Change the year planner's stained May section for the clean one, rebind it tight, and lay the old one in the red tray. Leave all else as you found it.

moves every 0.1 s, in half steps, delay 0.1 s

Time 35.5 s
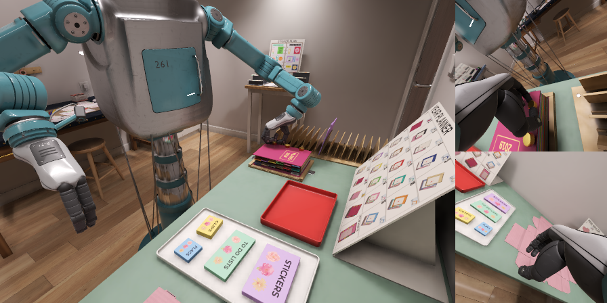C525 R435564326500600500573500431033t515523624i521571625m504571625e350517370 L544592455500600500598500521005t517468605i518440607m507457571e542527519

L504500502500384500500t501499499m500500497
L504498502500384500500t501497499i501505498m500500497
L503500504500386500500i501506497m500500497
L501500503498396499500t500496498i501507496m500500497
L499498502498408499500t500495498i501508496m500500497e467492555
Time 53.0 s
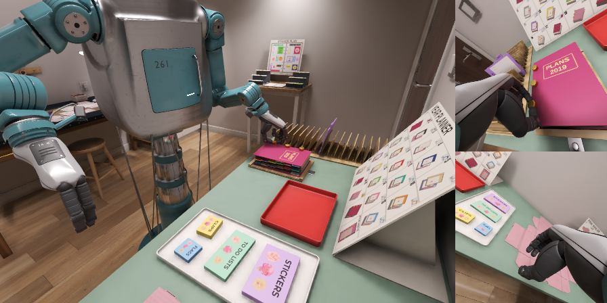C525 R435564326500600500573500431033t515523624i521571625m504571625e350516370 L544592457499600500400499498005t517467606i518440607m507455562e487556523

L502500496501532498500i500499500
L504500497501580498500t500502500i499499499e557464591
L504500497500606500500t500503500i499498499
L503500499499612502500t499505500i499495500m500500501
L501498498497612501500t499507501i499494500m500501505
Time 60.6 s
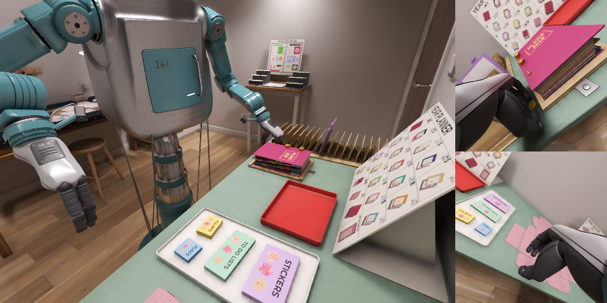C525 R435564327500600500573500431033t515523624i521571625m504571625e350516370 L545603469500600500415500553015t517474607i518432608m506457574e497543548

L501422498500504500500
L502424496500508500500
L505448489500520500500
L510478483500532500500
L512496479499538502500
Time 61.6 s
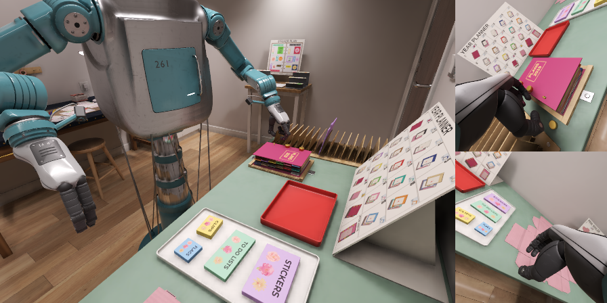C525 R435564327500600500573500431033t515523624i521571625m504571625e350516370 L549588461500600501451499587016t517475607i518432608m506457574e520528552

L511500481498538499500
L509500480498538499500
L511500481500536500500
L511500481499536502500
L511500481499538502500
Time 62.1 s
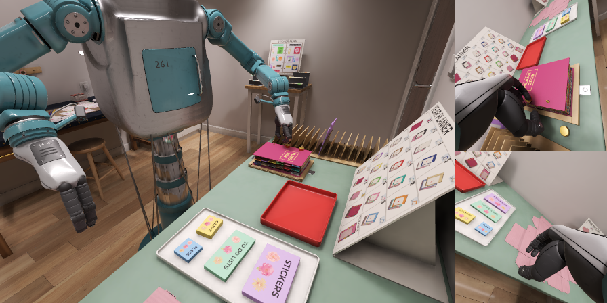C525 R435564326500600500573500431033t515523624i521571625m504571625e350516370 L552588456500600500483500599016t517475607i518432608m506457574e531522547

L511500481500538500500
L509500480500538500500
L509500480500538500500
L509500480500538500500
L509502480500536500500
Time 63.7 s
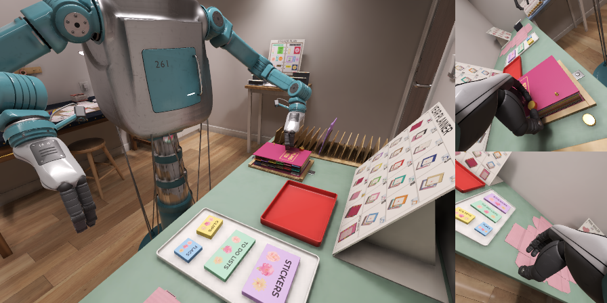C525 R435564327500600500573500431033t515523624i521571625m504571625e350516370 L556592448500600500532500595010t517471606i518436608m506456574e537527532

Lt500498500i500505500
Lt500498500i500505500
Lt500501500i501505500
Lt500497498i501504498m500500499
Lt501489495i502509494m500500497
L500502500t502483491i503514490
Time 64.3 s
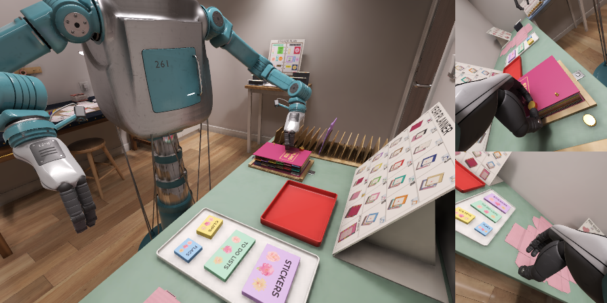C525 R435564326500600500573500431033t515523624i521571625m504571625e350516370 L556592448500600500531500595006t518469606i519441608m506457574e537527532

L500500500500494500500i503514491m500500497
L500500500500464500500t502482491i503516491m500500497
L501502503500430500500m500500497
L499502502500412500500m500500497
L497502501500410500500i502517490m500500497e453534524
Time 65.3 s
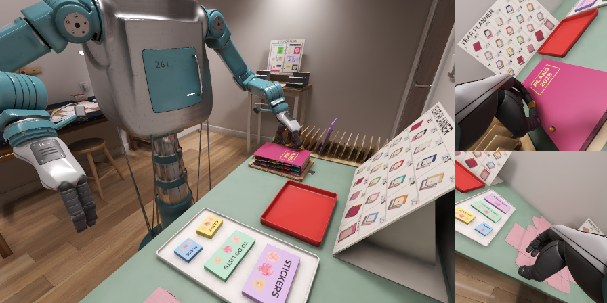C525 R435564327500600500573500431033t515523624i521571625m504571625e350516370 L556592449499600500420500561004t517468607i519441608m506456564e515544535

L498502499503408499500
L496502498503408499500
L497502496502414501500t503487493i502513493
L497502496500448500500t501495498i501505498
L500502496500492500500t500501500i499500500
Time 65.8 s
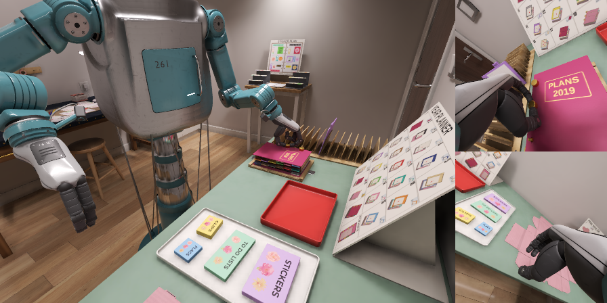C525 R435564327500600500573500431033t515523624i521571625m504571625e350516370 L555592450500600500400500493005t517468607i521441608m506455563e501556515

L502502496502546501500t500502500i499499500
L504502497502590501500t500503500i499498499e554460592
L501502498502612501500t500503500i499498499
L501500498499616502500t500505501i499493500m500501502
L499500497499616502500t500507500i499493500m500501506
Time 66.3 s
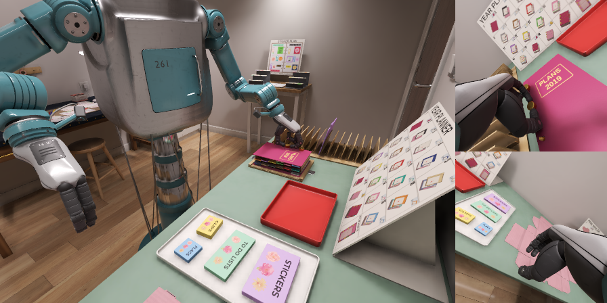C525 R435564327500600500573500431033t515523624i521571625m504571625e350516370 L555593449500600501421500562011t517472607i518436608m506456563e515545534

L499500497499614502500t500503499i499495500m500502507
L503500499499604502500m500500506
L504498502499592502500t500498500m500499505
L504498502499588502500m500499504
L504500500499588502500
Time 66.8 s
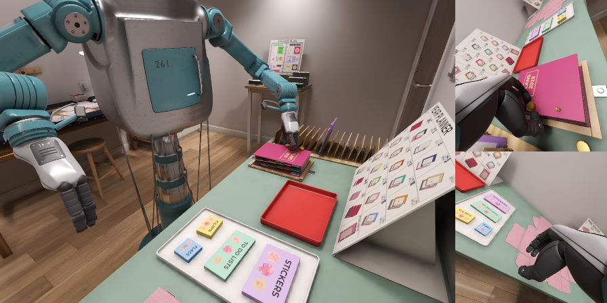C525 R435564326500600500573500431033t515523624i521571625m504571625e350516370 L555593449500600501493499600016t517475606i517432608m506456572e533527539

L503498499499592502500t501498500i500502500
L499498497499600502500t501495499i500505500m500500501
L497498496499608502500
L497500496499614502500t500497500i500505500
L496500498499614502500t500498500i500505500
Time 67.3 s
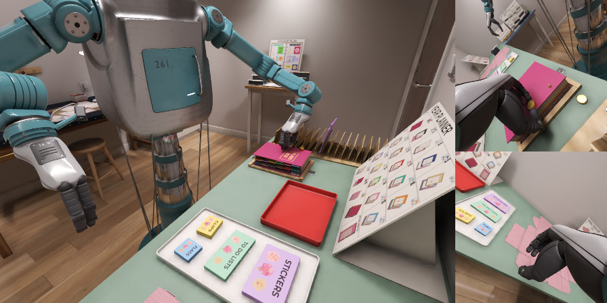C525 R435564327500600500573500431033t515523624i521571625m504571625e350516370 L555593448500600500581500559009t517470606i518437608m506457574e543527518

L496498498502614501500i501505500
L498498499503610499500t500503500i501505500
L500498500503572499500t500496498i501504497m500500499
L502498501503524499500t501489495i502510493m500500497
L504500502501464498500t502483492i503515490
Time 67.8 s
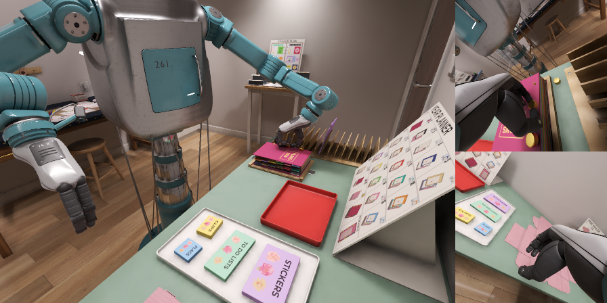C525 R435564326500600500573500431033t515523624i521571625m504571625e350516370 L555592448500600500600500491005t517468606i518441607m506456573e545526499

L502500501500414500500m500500497e496506573
L503500504502390501500t502484492i503517491m500500497
L503500504502386501500m500500497
L501500503500384500500m500500497
L500502504500384500500i503517490m500500497
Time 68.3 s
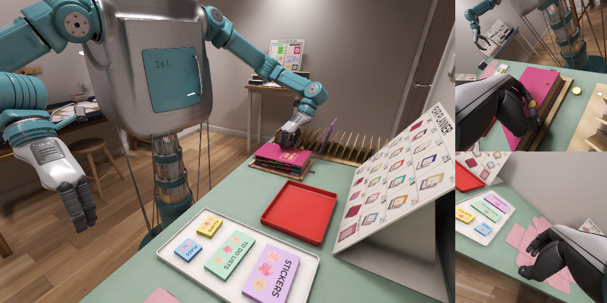C525 R435564326500600500573500431033t515523624i521571625m504571625e350516370 L556592448500600501576499565004t517468606i519441608m506456569e543527517

L500502504500390500500
L496502503500396500500t503484491m500500497e467496571
L494502499497398501500e442534552
L494502499497398501500e418566532
L494502499498394499500m500499498
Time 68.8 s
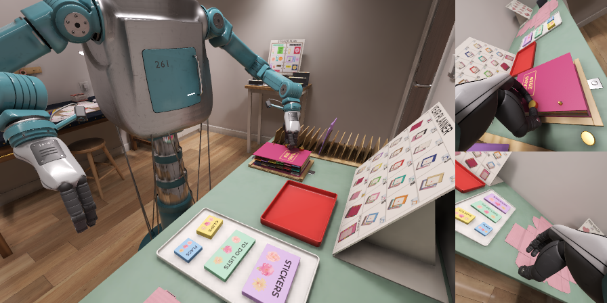C525 R435564327500600500573500431033t515523624i521571625m504571625e350516370 L556592449500600501480499598004t517468606i518441608m506456564e529531539

L494502499498388499500e395592479
L495502497498384499500
L496502498498382499500
L495502496500382500500
L495502496500384500500
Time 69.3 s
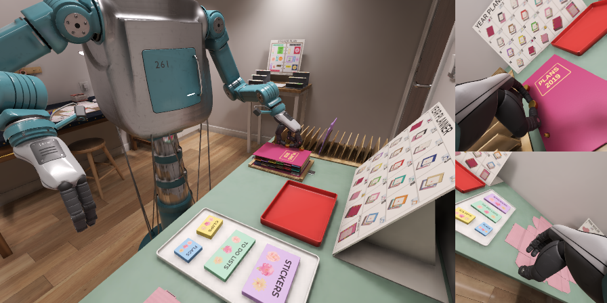C525 R435564327500600500573500431033t515523624i521571625m504571625e350516370 L556592450500600500410500543004t517468606i518441608m506455563e508550530

L496502494500406500500t502490495i502510495e459528403
Lt500499500i500501500
L501502494501510498500t501501500i500499500
L503502495500564500500t501502500i500499500
L504500495500600500500t501503500i500499499
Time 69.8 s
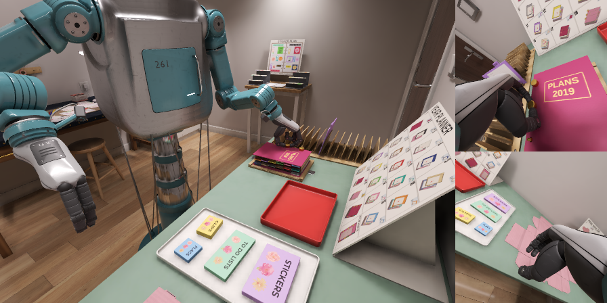C525 R435564326500600500573500431033t515523624i521571625m504571625e350516370 L555593449500600501401500513007t516469607i518439609m506455563e500555518

L504500497498612499500t500503501i500498500e583438610
L501500498497614501500t499508499i499492499m500501504
L499500497499616502500t499508499m500501506
L499498497498610504500t500503500m500500506
L503498499498600504500t501498500i500497500m500500506
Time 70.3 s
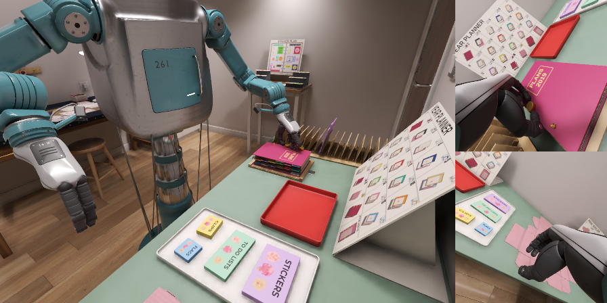C525 R435564327500600500573500431033t515523624i521571625m504571625e350516370 L555593448500600502460499592019t516478606i517432607m506456568e525535539

L504498500497594501500i500499500m500500505
L504498500497592501500m500500504
L503498499499592502500i500501500
L499498497499598502500
L497498496499606502500
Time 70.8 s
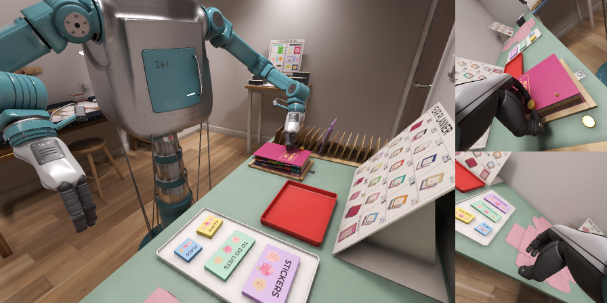C525 R435564327500600500573500431033t515523624i521571625m504571625e350516370 L556593449501600501534499594016t517475606i517431607m506456574e537526534

L497498496499612502500t500496500i500505500
L497498496499614502500
L496500498502614501500i500505500
L496500498502614501500t501498500i501505500
L498498499502590501500t501498500i501505500
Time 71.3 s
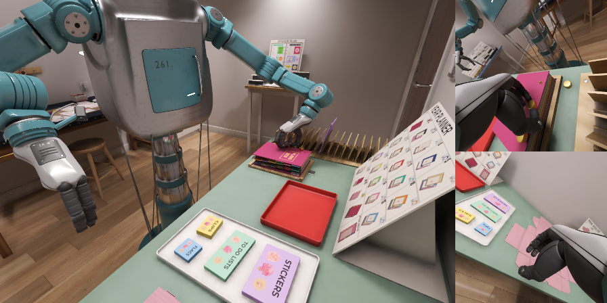C525 R435564326500600500573500431033t515523624i521571625m504571625e350516370 L555593448499600499600501509009t517471606i518437608m506456574e544527504

L500498500503546499500t500498500i500505500
Lt500497500i499500500
Lt500499499i501503498
Lt501492496i502510495m500500498
L500500500500474500500t501487493i503515491m500500497
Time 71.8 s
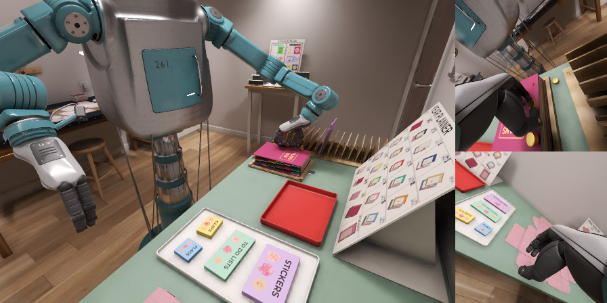C525 R435564326500600500573500431033t515523624i521571625m504571625e350516370 L555592448500600500599500489005t518468606i518440608m506456573e545526499

L502500501500430500500t501489495i502513493m500500497
L504500502500398500500t501488495i502512494m500500497
L504500502500386500500t501489495m500500497e484504605
L503500504500384500500t502490495i502511495m500500497
L503500504500384500500t502491495m500500497
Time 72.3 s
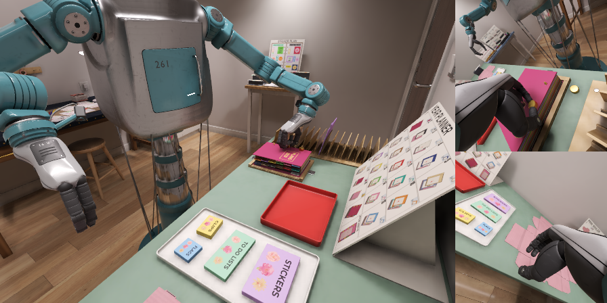C525 R435564327500600500573500431033t515523624i521571625m504571625e350516370 L556592448500600501574499567004t517467606i518441608m506456568e541528520

L501502503500388500500i502510495m500500497
L498502504498392499500t501491496m500500497e465498579
L496502503498396499500t501492496m500500497e450518560
L496500500497400501500m500499498
L496500500497402501500m500499498e432552519
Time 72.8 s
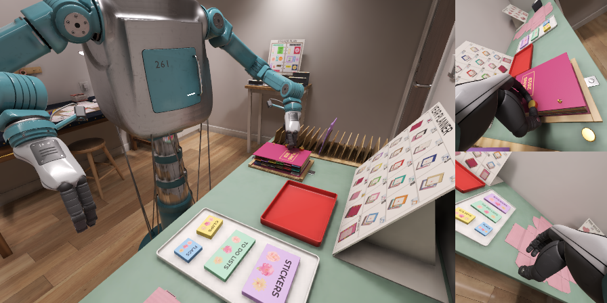C525 R435564327500600500573500431033t515523624i521571625m504571625e350516370 L556592449500600501486499599004t517467606i518440608m507456564e531530538

L495502497498398499500
L496500498498390499500
L496500498498384499500
L496500498501382498500
L497500496501382498500
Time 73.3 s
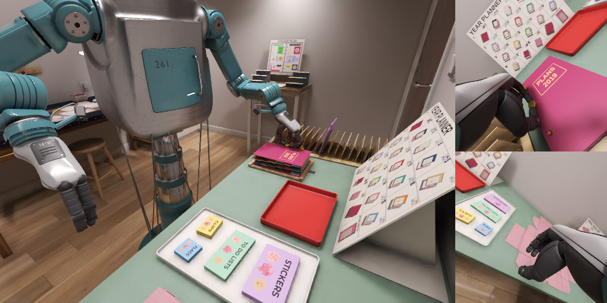C525 R435564327500600500573500431033t515523624i521571625m504571625e350516370 L556592450499600500410499543005t517467606i518441608m507455563e506551528

L497500496500390500500t502493497i502508497
L498500495500430500500t501497499i501503499
L501500494501480498500t500501500i499500500
L503500495501538498500i499499500
L504500497502586501500t501502500i500498499e552470591
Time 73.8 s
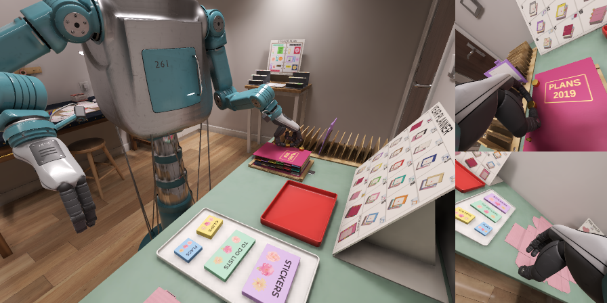C525 R435564326500600500573500431033t515523624i521571625m504571625e350516370 L555592449500600500400500504007t516469607i518439609m507455563e498556515

L504500497500608500500t501503500i500498499
L503500499500614500500t500505500i499494499m500500501
L501500498499616502500t499507499i499493500m500501505
L499500497499614502500t499505499i499495500m500501506
L501498498497608501500t501501500m500500506
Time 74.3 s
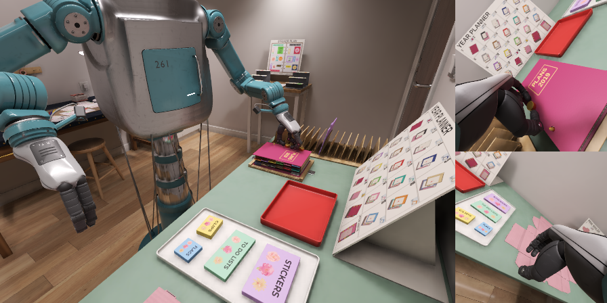C525 R435564327500600500573500431033t515523624i521571625m504571625e350516370 L555593449500600502451499587017t516476606i517432608m507456567e521538538

L503498499496600503500t501498500m500500506
L504498500499594502500m500500505
L504498500499594502500t500499500
L501498498499596502500t500497500i500503500m500500502
L498498495498604504500t500496500i500505500
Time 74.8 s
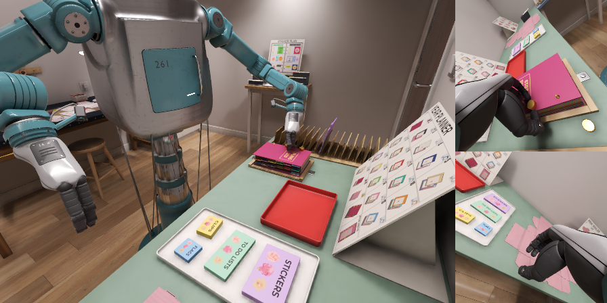C525 R435564327500600500573500431033t515523624i521571625m504571625e350516370 L556592449501600501536499593015t517474606i517432608m506456574e537527532

L495498496499610502500t500496500
L497498496499614502500t500497500i500505500
L498500499500614500500i500505500
L496500498500614500500t500498500i500505500
L498500499502604501500t500497500i500500499
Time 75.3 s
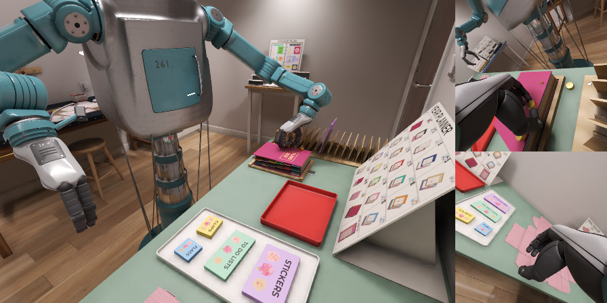C525 R435564326500600500573500431033t515523624i521571625m504571625e350516370 L555592448500600499598500518007t517470606i518439608m507456574e544528506

L500498500503564499500t500501500i500501499
L500498500503512499500t501498498i501505497m500500499
L502500501503452499500t501495497i502509496m500500497
L504500502501408498500t501492496i502509495
L504500502500388500500i501508496m500500497e486506604
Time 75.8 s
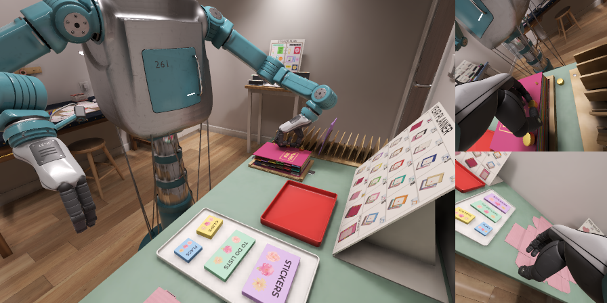C525 R435564326500600500573500431033t515523624i521571625m504571625e350516370 L555592448500600500597500523005t517468605i519440607m507456572e543528507

L503498504500384500500t501492497i501509496m500500497
L503498504500384500500m500500497
L501500503500384500500m500500497
L501500503498386499500m500500497
L497500501497390501500e448516568
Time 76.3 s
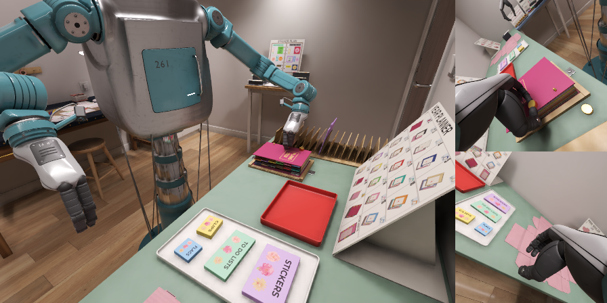C525 R435564327500600500573500431033t515523624i521571625m504571625e350516370 L556592448501600502529498596004t517467606i518440607m507456567e537527533

L496500500497394501500m500500497e422554543
L496500500497394501500
L496500498498390499500e401580493
L496500498498386499500m500499498
L496500498498384499500
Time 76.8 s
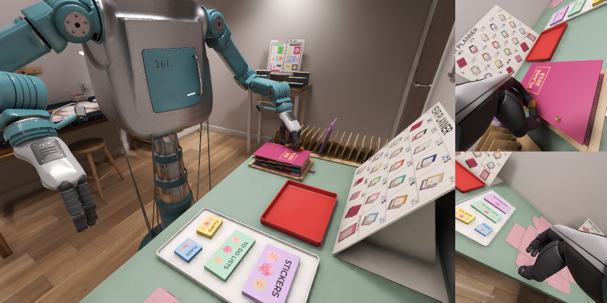C525 R435564327500600500573500431033t515523624i521571625m504571625e350516370 L556592449499600500437499578005t517468606i518441608m507456564e514544536

L496500498501384498500
L497500496501382498500
L497500496500386500500t502493497i502508497e445540386
L498500495501424498500t501497499i501503499e485516429
L500500496501474498500t500501500i500500499
